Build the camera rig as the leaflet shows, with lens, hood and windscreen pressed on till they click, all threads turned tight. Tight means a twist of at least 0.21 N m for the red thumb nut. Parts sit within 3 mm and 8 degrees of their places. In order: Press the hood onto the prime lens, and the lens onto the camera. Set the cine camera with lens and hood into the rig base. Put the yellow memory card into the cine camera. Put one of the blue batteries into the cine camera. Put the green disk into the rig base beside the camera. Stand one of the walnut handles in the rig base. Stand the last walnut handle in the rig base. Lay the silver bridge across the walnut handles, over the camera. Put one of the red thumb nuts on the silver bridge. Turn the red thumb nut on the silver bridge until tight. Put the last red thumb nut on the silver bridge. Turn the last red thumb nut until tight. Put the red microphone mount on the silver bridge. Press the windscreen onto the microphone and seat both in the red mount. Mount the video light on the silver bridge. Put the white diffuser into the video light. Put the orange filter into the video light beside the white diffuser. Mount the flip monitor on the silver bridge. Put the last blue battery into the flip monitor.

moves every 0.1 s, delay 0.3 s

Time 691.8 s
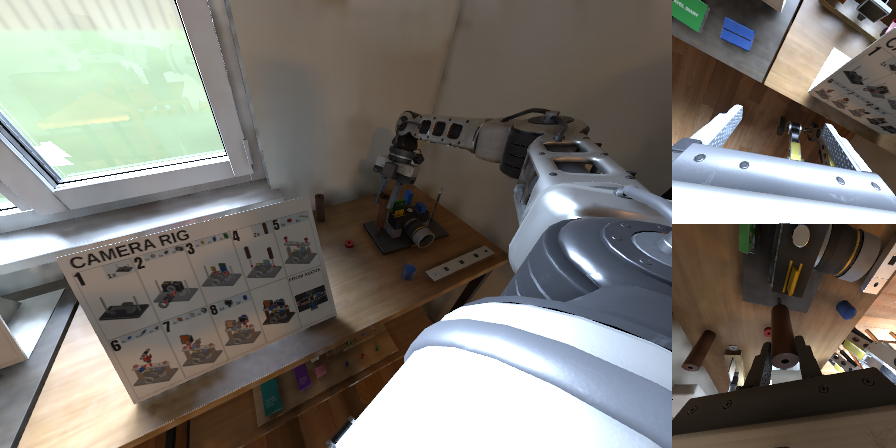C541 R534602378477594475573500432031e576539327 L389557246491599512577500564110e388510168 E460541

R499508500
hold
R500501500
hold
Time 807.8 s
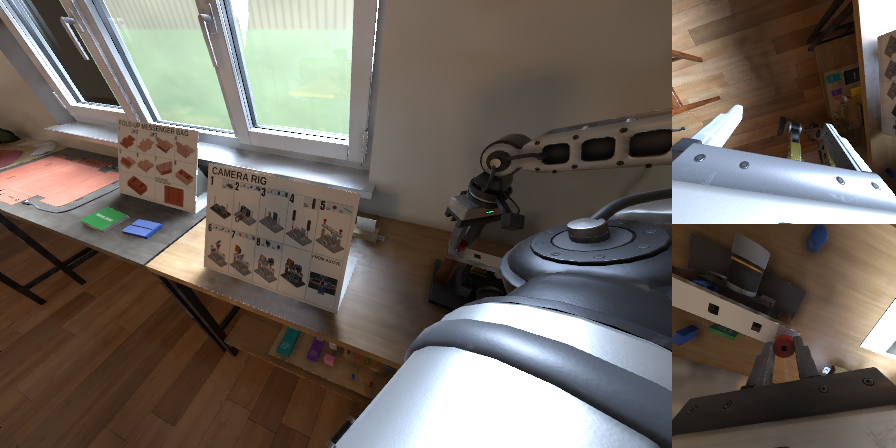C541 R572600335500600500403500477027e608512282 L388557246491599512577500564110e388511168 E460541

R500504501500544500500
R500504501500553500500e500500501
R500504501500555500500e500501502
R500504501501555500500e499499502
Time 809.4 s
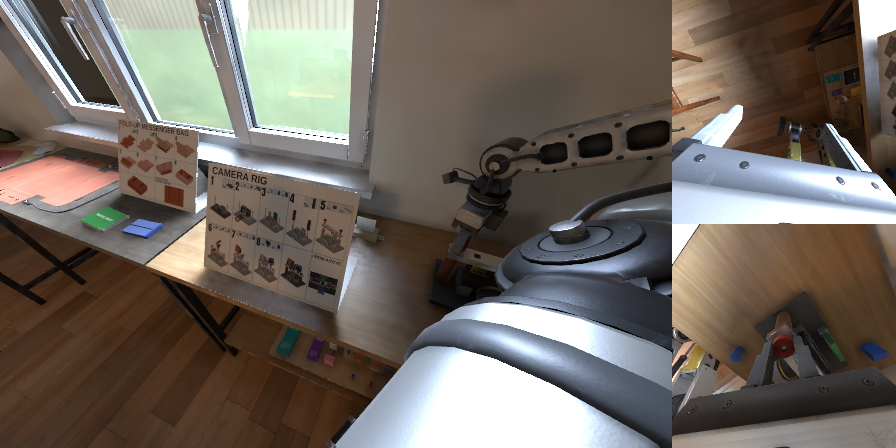C541 R572601335500600500573499568027e605507284 L388557246491599512577500564110e388511169 E460541

R500503502501555500500
R500503502500556500500
R500503501500556500500e498498503
R501503501501555500500
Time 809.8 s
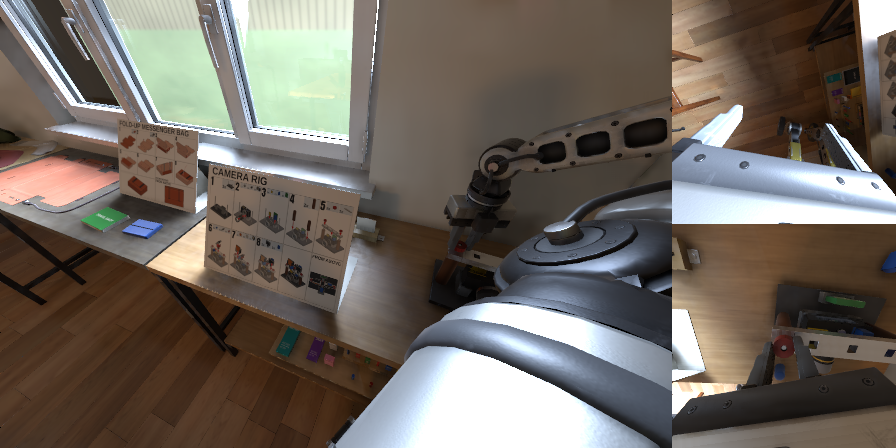C541 R572601335501600500598499482027e604506285 L389557246491599512577500564110e388511169 E460541

R501503501501555500500
R501503501501556500500
R501502501500556500500
R501502501500555500500e497497503
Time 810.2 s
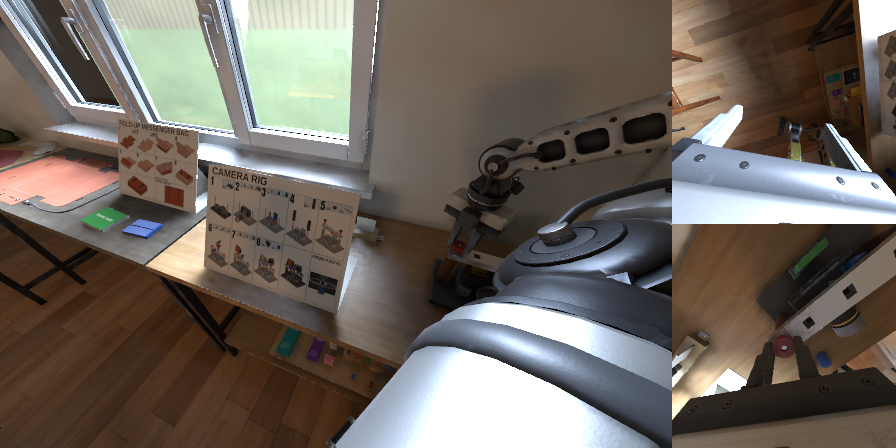C541 R572601335500600500553500415027e603504286 L389557246491599512577500564110e388511169 E460541

R501502501501551500500
R501502501501532500500
R501502501500512500500
hold
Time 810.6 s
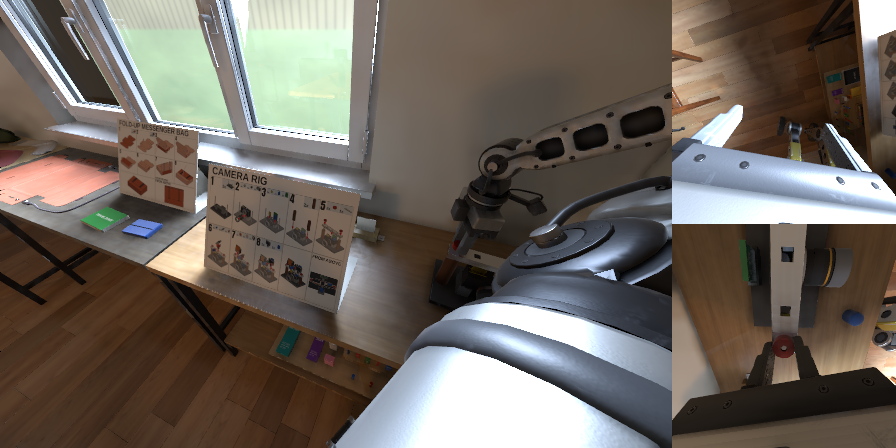C541 R572601335501600500473500404027e601501287 L389557246491599512577500564110e388511169 E460541

hold
R501502501500477500510
R501502501500454500500
R501502501500447500500
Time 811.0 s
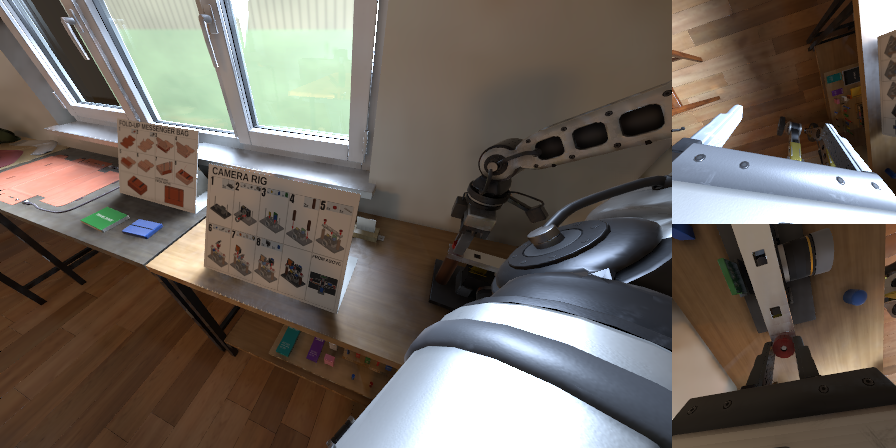C541 R572601335500600500455500410027e600500288 L388557246491599512577500564110e388511169 E460541

R499501500500446500500
R499500500500446500500e505508497
R500500500500446500500
R501500500500446499500
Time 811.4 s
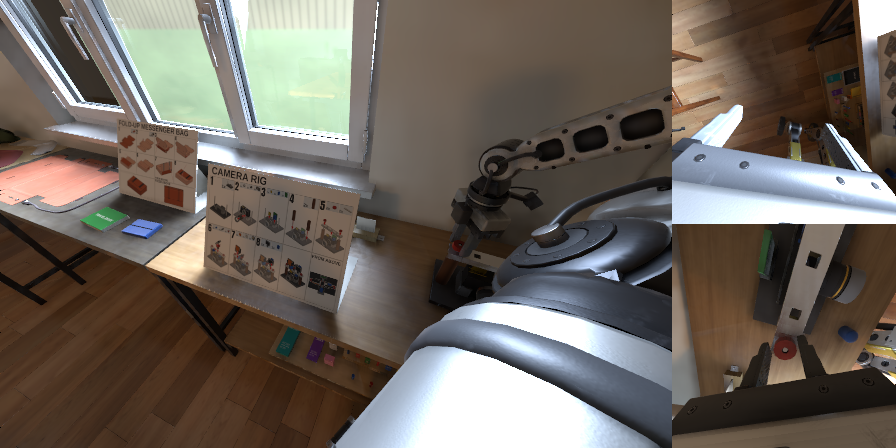C541 R572602335500600500518500402037e601502287 L388557246491599512577500564110e388511168 E460541

R500500500500445499500
R499500500500445500500
R500500500500446500500e505507497
R500500500500446500500
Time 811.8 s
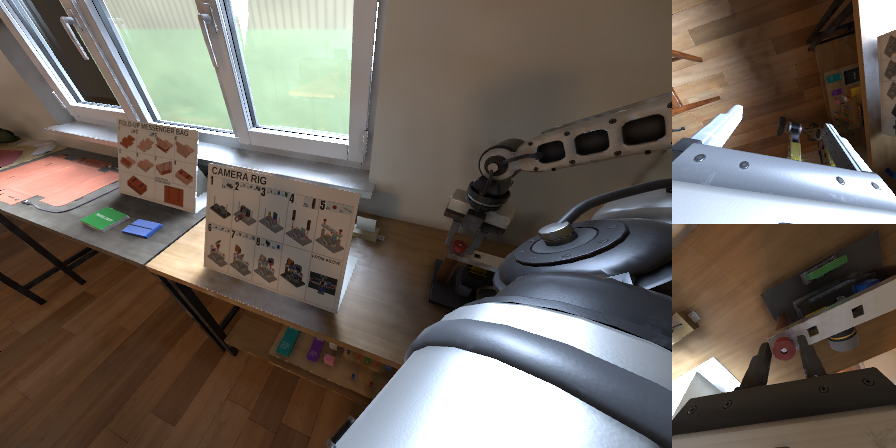C541 R572602335501600500579500438037e603504286 L388556246491599512577500564110e388511168 E460541

R500500500500446500500
R500500499499446499500
R500500500499446499500
R500500500500446500500e503506497
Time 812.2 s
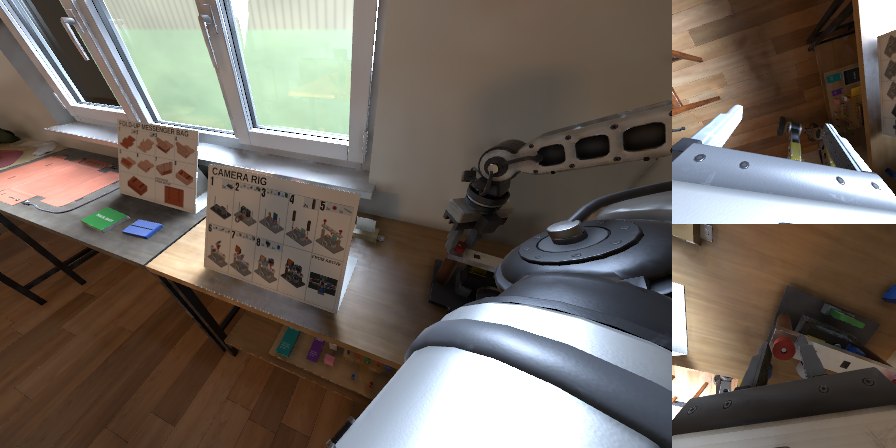C541 R572602335500600501596500527037e605507285 L388557246491599512577500564110e388511168 E460541

R500500500500446500500
R500500500500446500500
R500500500500445500500
R501500500500445500500
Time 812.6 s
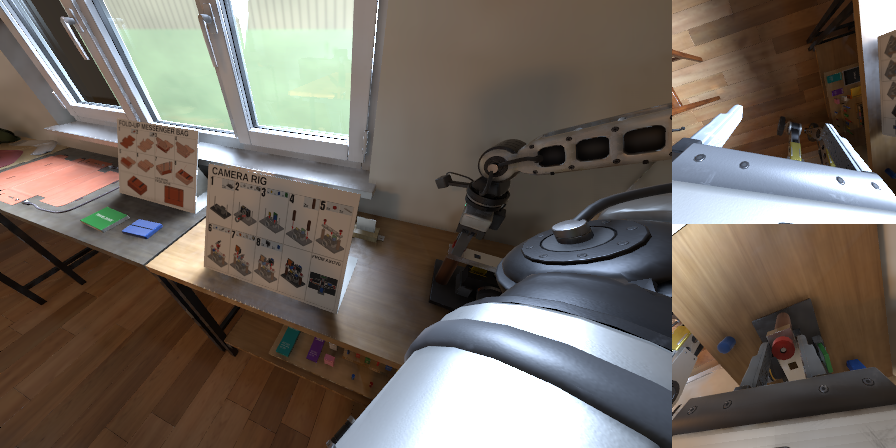C541 R572602335501600501546499589037e606508284 L388557246491599512577500564110e388511168 E460541

R501500500499446500500e503505498
R500500500499446499500
R499500500500446499500
R499500500500446500500
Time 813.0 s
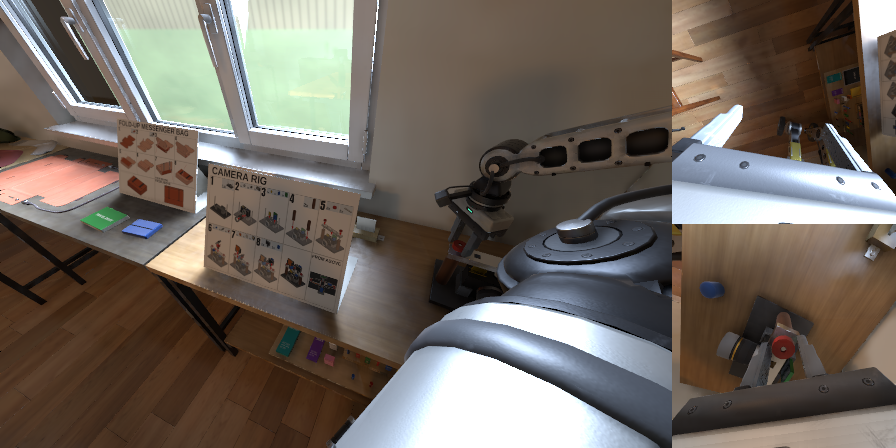C541 R572602335500600501465499594037e606509284 L388557246491599512577500564110e388511168 E460541

R500500500500446500500
R501500500500446500500e502505498
R500500500499449500500
R500500500500468500500
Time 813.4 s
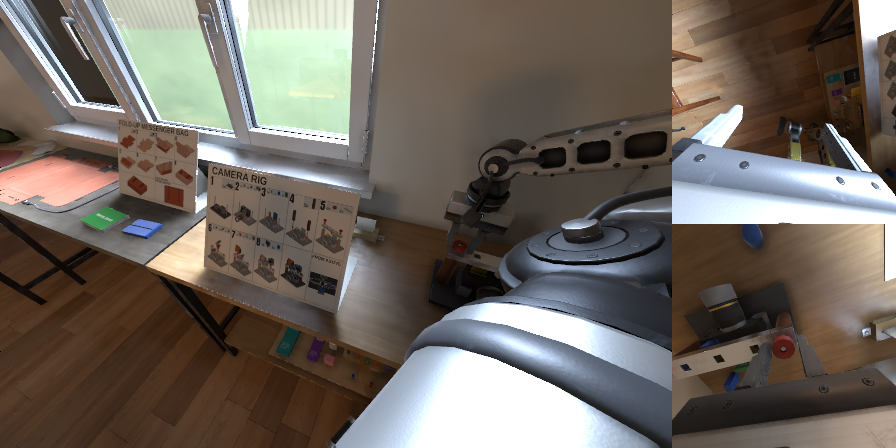C541 R572602335501600501412500548037e607511283 L388557246491599512577500564110e388511168 E460541

R500500499500493500488
R500500499500522500500
R500500500500544500500
R500500500500553500500e500499500
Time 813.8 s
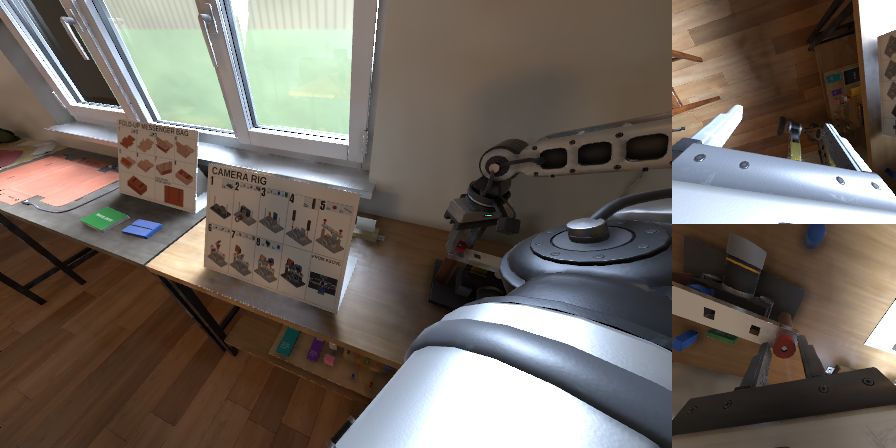C541 R572602335500600501402500482037e608512283 L388557246491599512577500564110e388511168 E460541

R500500500500555500500
R500500500500555500500
R500500500500555500500
R500500500500555500500e500498500
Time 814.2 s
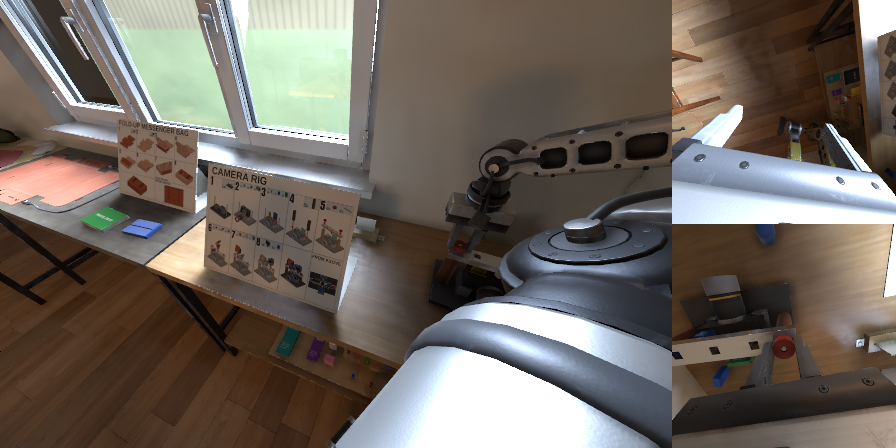C541 R572602335500600501410500544029e607511283 L388557246491599512577500564110e388511168 E460541

R500500500501555500500
R500500500501555500500
R500500500501555501500
R500500500501555501500
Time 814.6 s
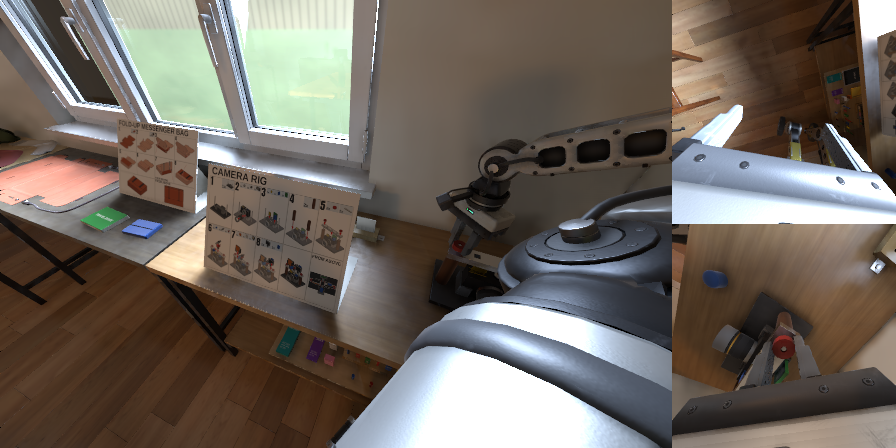C541 R572602335501600500473500596029e607510284 L388557246491599512577500564110e388511168 E460541

R500500500500554500500e499498501
R500499500500554500500
R500499500501555500500
R500499500500555500500
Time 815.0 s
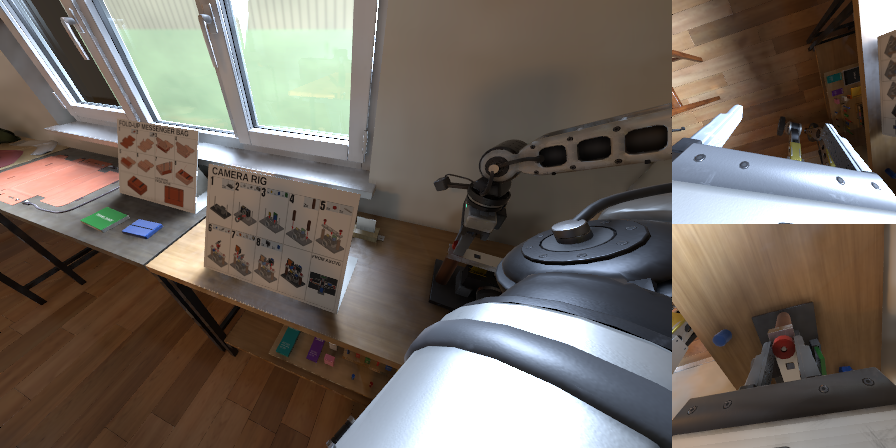C541 R572602335500600500544499590029e606508284 L388557246491599512577500564110e388511168 E460541

R500499500500555500500e498497501
R500499500501555500500
R500499500501555500500
R500499500500555500500
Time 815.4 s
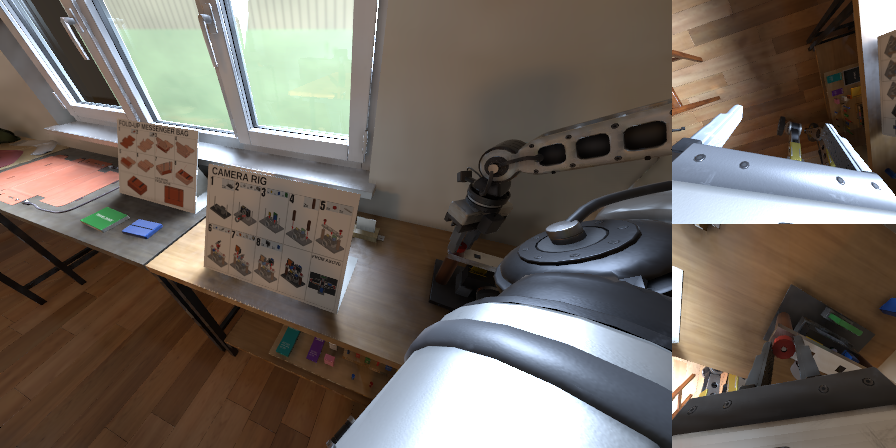C541 R572602335500600500598500518029e605507285 L388557246491599512577500564110e388511168 E460541

R500499500500555500500e498497502
R500499500500555500500
R500499500500555501500
R501499500501555500500
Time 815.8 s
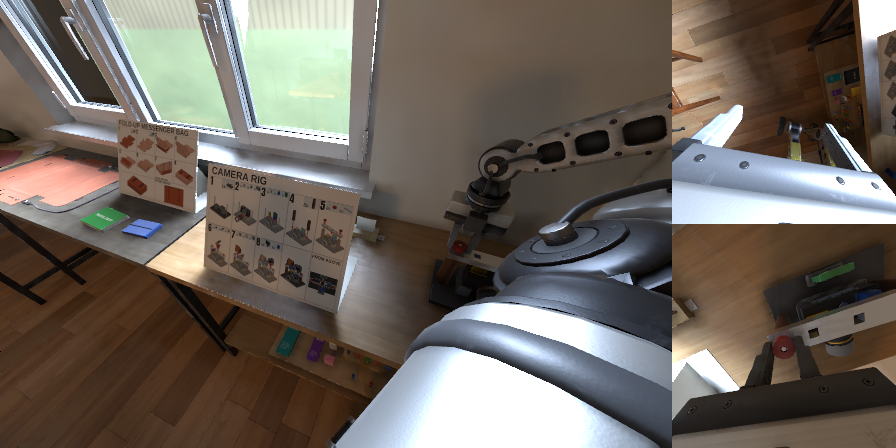C541 R572602335501600500585500448029e603504286 L388557246491599512577500564110e388511168 E460541

R501499500501555500500e497495501
R501499500500555500500
R500499500500551500500
R501499500500531500500
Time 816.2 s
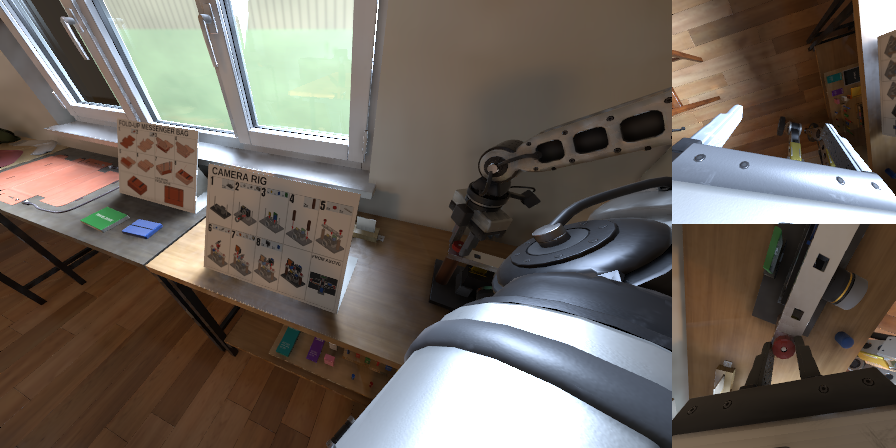C541 R572602335501600500508500400029e602502287 L388557246491599512577500564110e388511168 E460541

R501499500500511500500
hold
hold
R500499500500478500510
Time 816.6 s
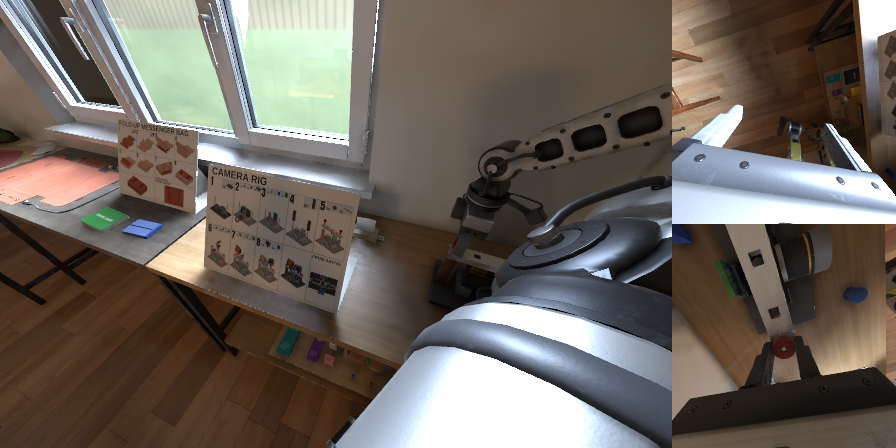C541 R572602335500600500452500412029e600500288 L388557246491599512577500564110e388511168 E460541

R501499500500456500508
R501499500500449500500
R499500499500449499500e505508497
R499500499500449499500
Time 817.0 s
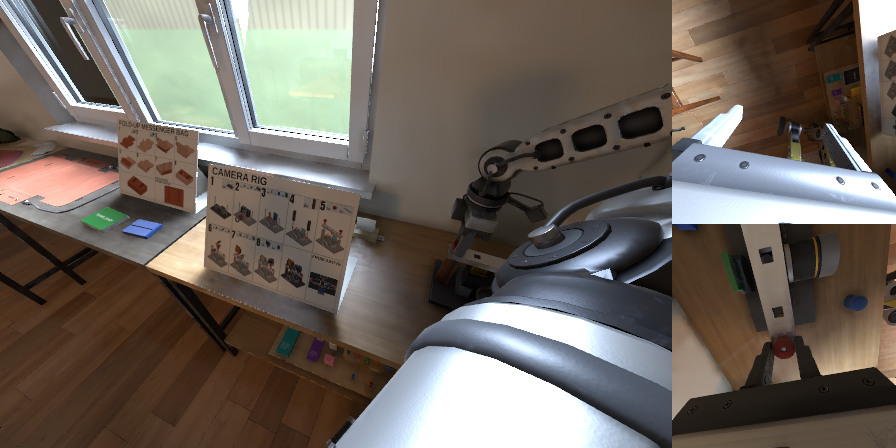C541 R572602335500600500462500407029e601501288 L388557246491599512577500564110e388511168 E460541

R500500500500449500500
R501500500500449500500
R500500500500449500500
R499500500500449500500
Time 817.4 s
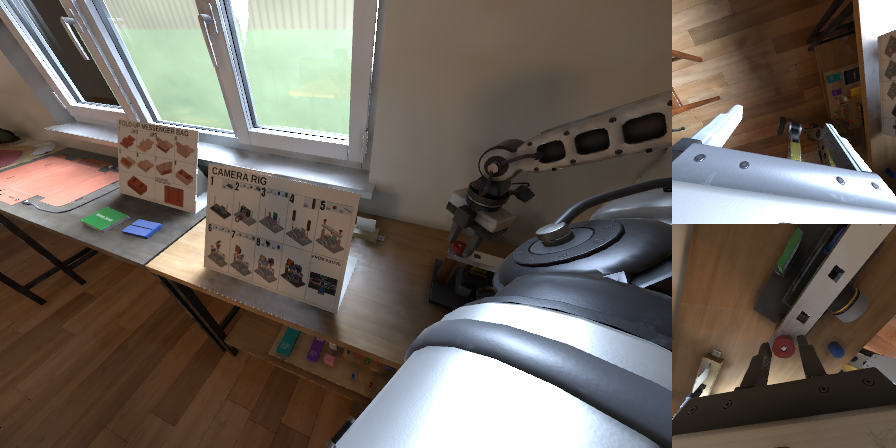C541 R572602335501600501538500407037e603503286 L388557246491599512577500564110e388511168 E460541

R500500500500449499500e504507498
R500500500500449499500
R500500500499449500500
R500500500499449500500
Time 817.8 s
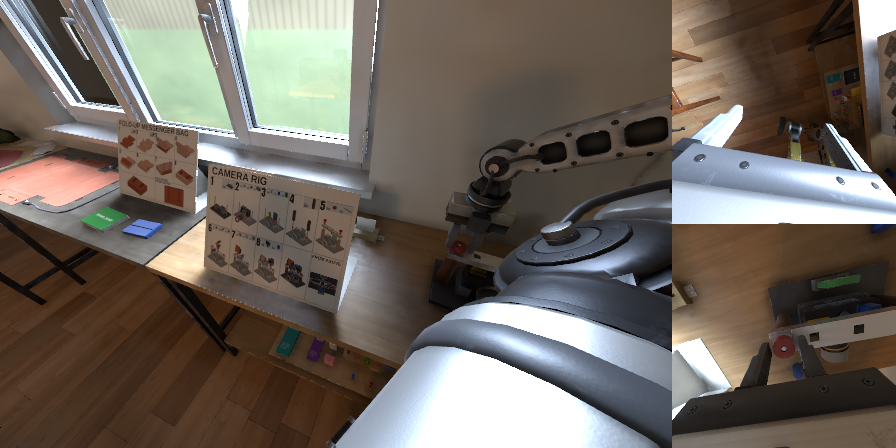C541 R572602335500600501592500461037e604505285 L388557246491599512577500564110e388511168 E460541

R500500500500449500500
R500500500500449500500e503506498
R500500500500449500500
R500500500500449500500
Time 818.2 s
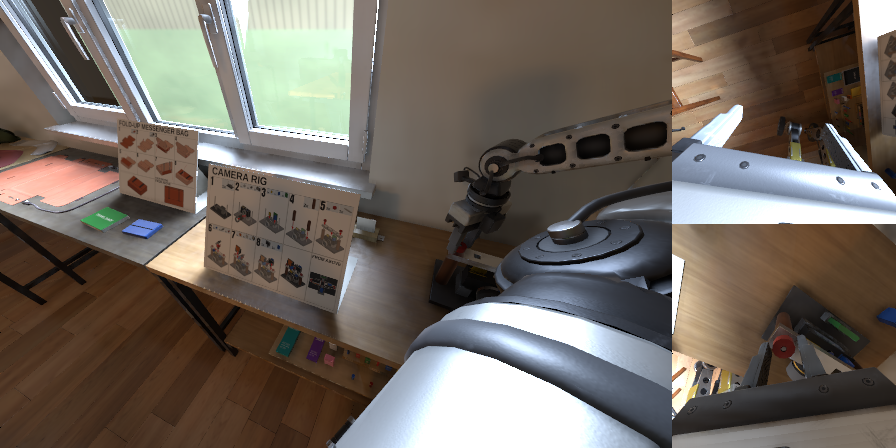C541 R572602335500600500589500545037e605507285 L388557246491599512577500564110e388511168 E460541

R500500500500449499500
R500500500500450499500
R500500500500449500500e503505497
R500500500499449500500
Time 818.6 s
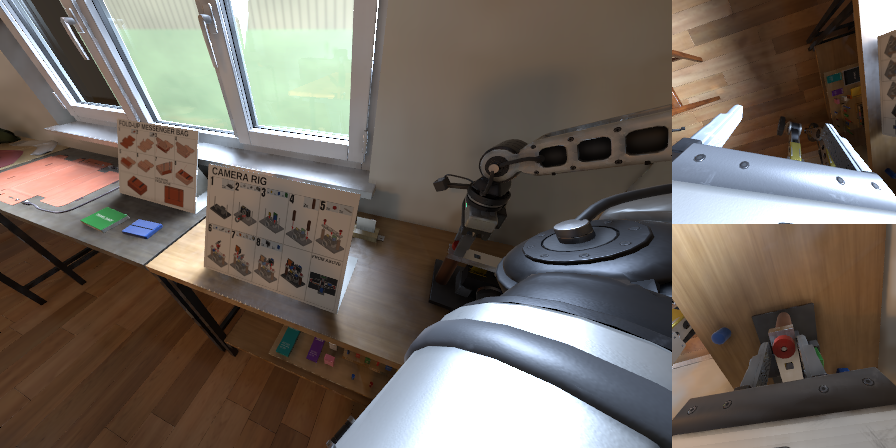C541 R572602335500600501532499595037e606509284 L388557246491599512577500564110e388511168 E460541

R500500500499449500500
R500500500500449500500
R500500500500449500500
R500500500500449500500e502505499
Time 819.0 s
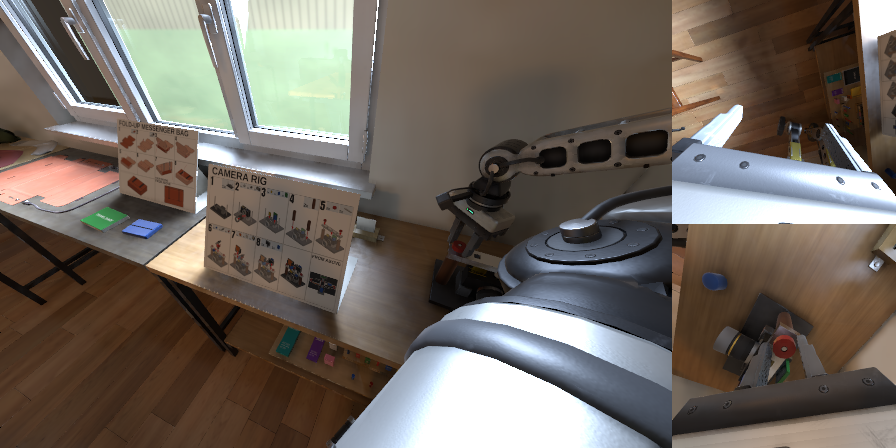C541 R572602335500600500456500590037e607510283 L388557246491599512577500564110e388511168 E460541

R500500500500449500500
R500500500500449499500
R500500500500453499500
R500501500500471500500
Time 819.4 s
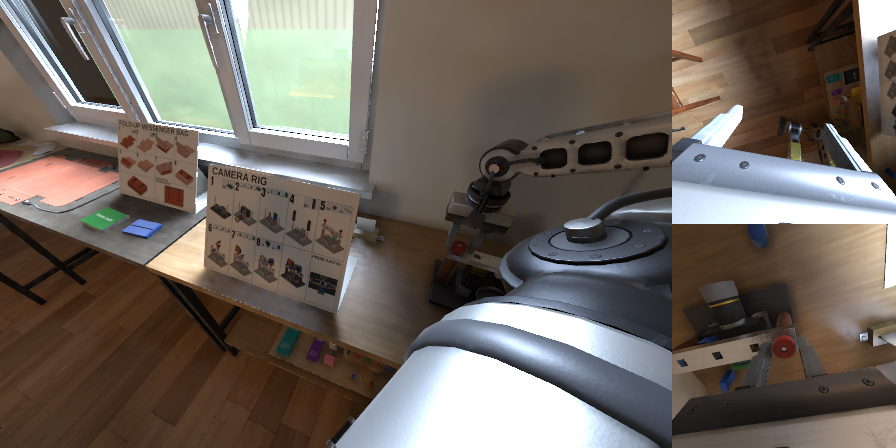C541 R572602335500600501406500533037e607512283 L388557246491599512577500564110e388511168 E460541

R500501500500494500488
R500500500500522500500e500502500
R500500500500544500500
R500500500500553500500
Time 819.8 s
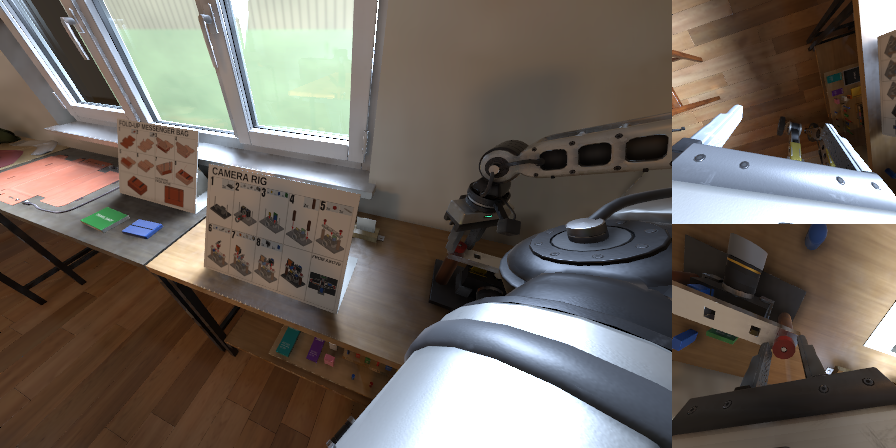C541 R572602335500600501402500480037e608512283 L388557246491599512577500564110e388511168 E460541

R500500500500555500500
R500500500500555501500e500499500
R500500500500555501500
R500500500501555500500
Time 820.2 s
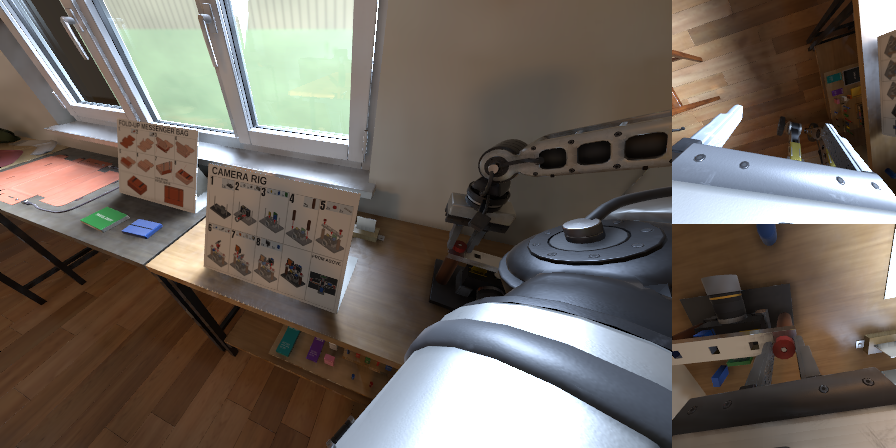C541 R572602335501600500410501543029e607511283 L388557246491599512577500564110e388511168 E460541

R501500500501555500500
R501500500500554500500e499498500
R501500500500555500500
R501500500501555500500
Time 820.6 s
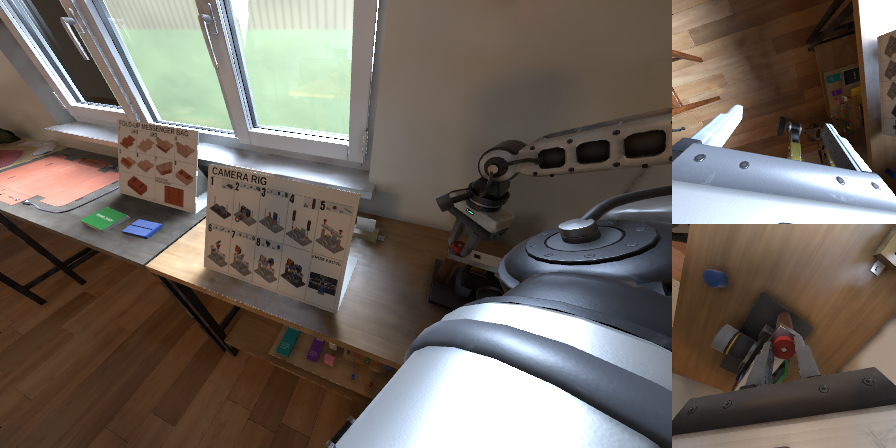C541 R572602335501600500471500596029e607510284 L388557246491599512577500564110e388511168 E460541

R501500500501555500500
R501500500500555500500e500498500
R501500500500555500500
R500500500500555500500
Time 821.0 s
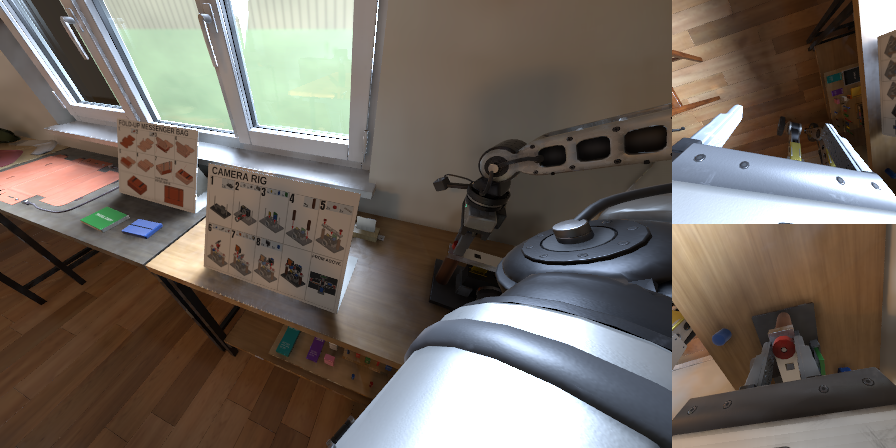C541 R572602335500600500551499586029e606509284 L388557246491599512577500564110e388511168 E460541

R500500500500555500500
R500500500501554500500
R500500500501554500500e498497501
R500500500500555500500
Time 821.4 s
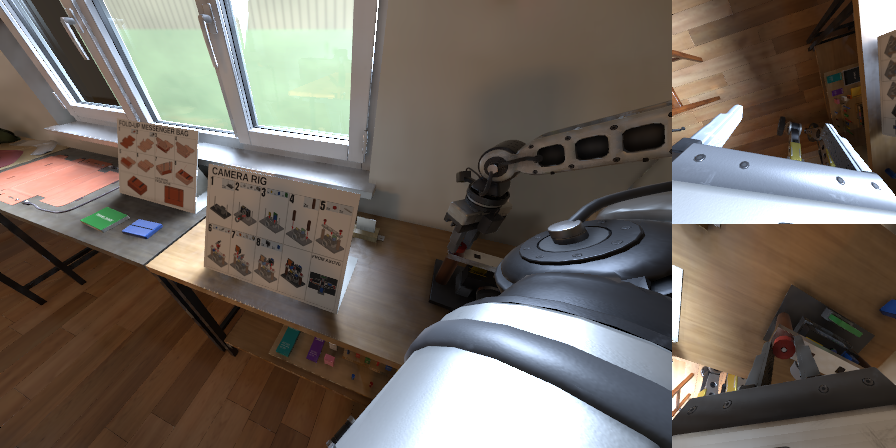C541 R572602335500600500596500529029e605507285 L388557246491599512577500564110e388511168 E460541

R500499500500555500500
R500499500500555500500
R500499500500555501500e498496500
R500499500501555501500
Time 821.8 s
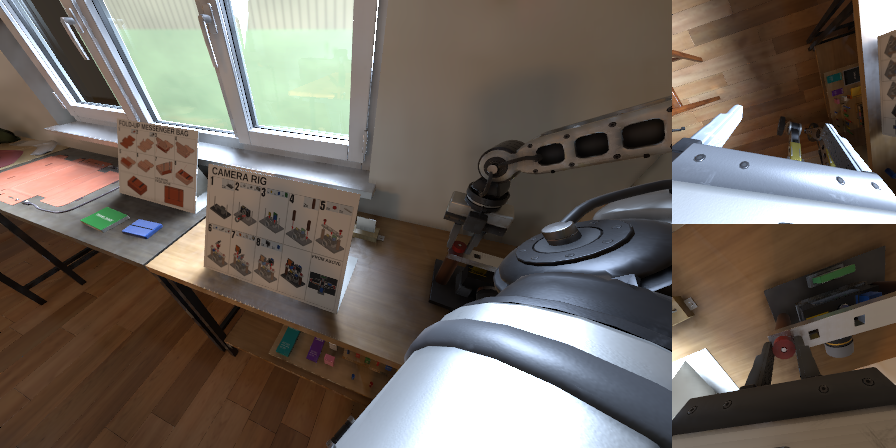C541 R572602335501600500586500449029e604505286 L388557246491599512577500564110e388511168 E460541

R500499500501555500500
R500499500500555500500
R500499500500551500500e497496502
R500499500500531500500
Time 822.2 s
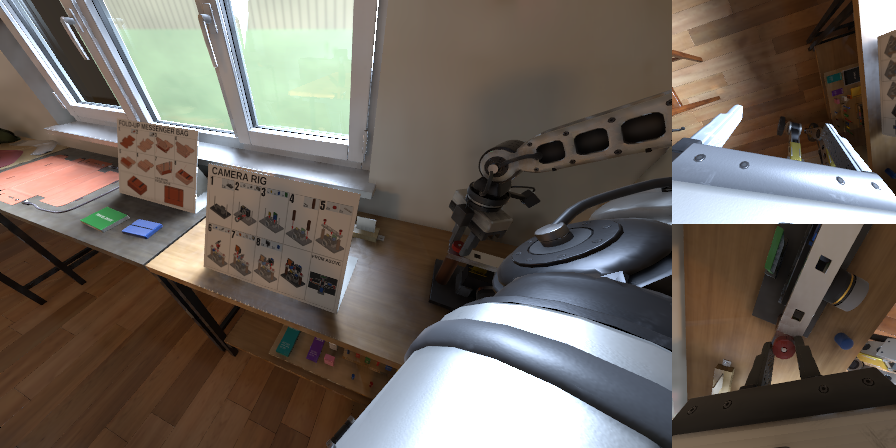C541 R572602335500600501510501400029e602503286 L388557246491599512577500564110e388511168 E460541

R500499500500511500500
hold
hold
hold
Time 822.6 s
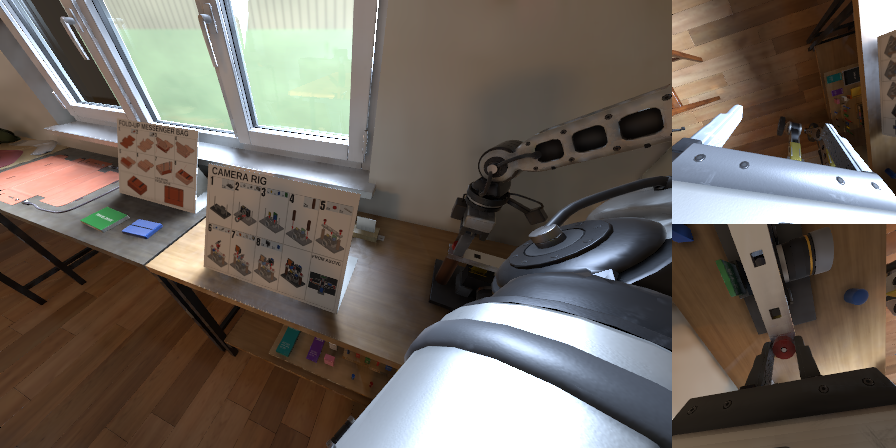C541 R572602335501600500453501412029e601501287 L388557246491599512577500564110e388511168 E460541

hold
hold
R500498500
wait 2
R500498500500477500510
R500498500500453500508
R500499500500446500500
R500501500499445500500
R500501500499445500500e505508498
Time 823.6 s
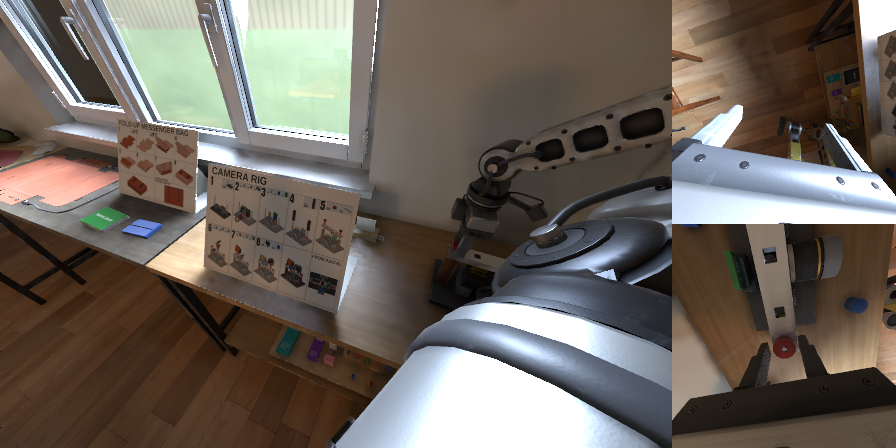C541 R572602335500600501475501403039e601501287 L388557246491599512577500564110e388511168 E460541

R500500499500445500500
R500500499500445500500
R500500500500445499500
R500500500500446499500e504507497
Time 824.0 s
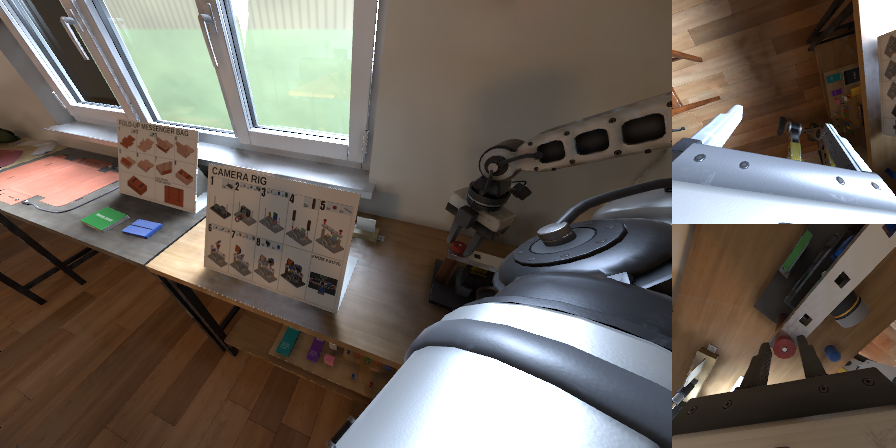C541 R572602335500600500546500411037e603504286 L388557246491599512577500564110e388511168 E460541

R500500500500446500500
R500500500500445500500
R500500500500445500500
R500500500499445500500
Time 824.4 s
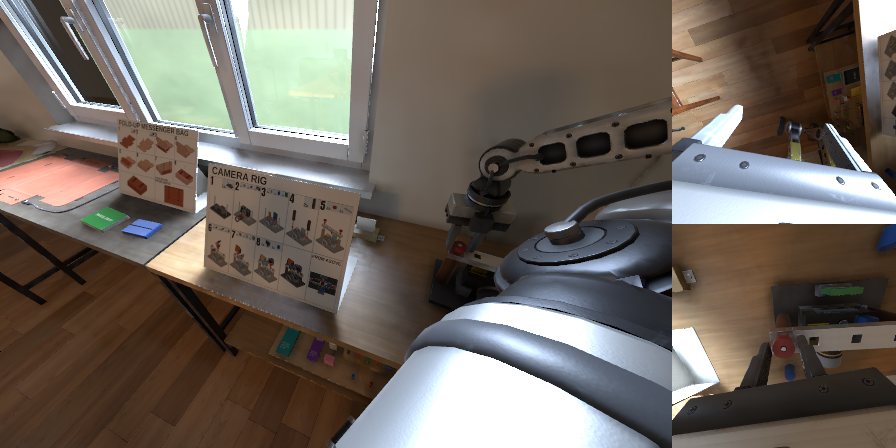C541 R572601335501600500599499484037e604506285 L388557246491599512577500564110e388511168 E460541

R500500500500445500500
R500500500500445500500e503506498
R500500500500445499500
R500500500500446500500
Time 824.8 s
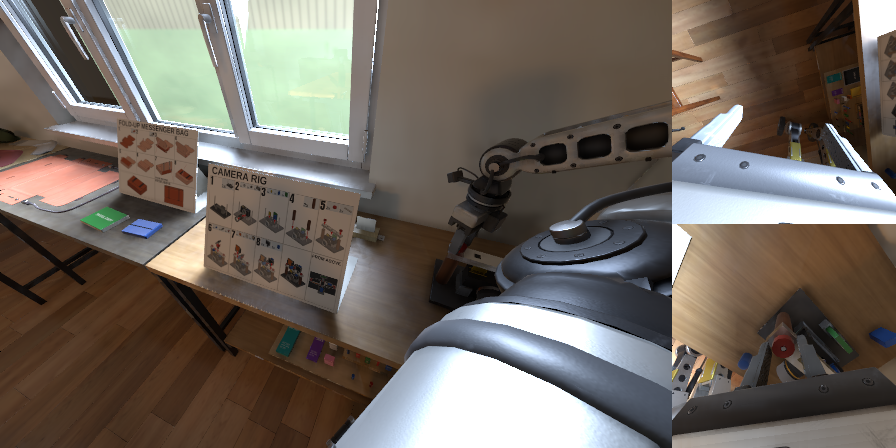C541 R572601335500600500584500554037e605507284 L388557246491599512577500564110e388511168 E460541

R500500500500446500500
R500500500500445500500
R500500500500445499500e503505498
R500500500500445499500
